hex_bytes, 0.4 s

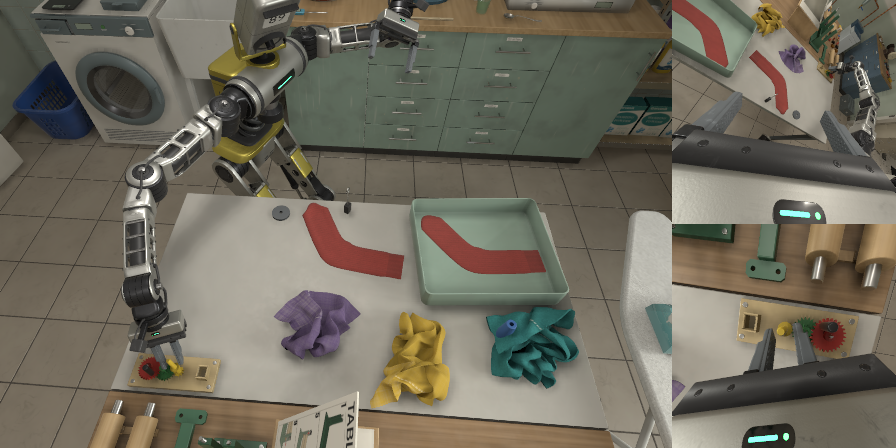R -392 960 326, 11 91 -40, -96 -1 -29, 26. L 147 633 1044, -20 57 -79, -90 -43 -9, 110. Base. Camera 1835, -1 80 60, 100 1 0

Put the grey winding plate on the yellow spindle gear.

6BC7064FF800800800C3A800800800800800800000800800800
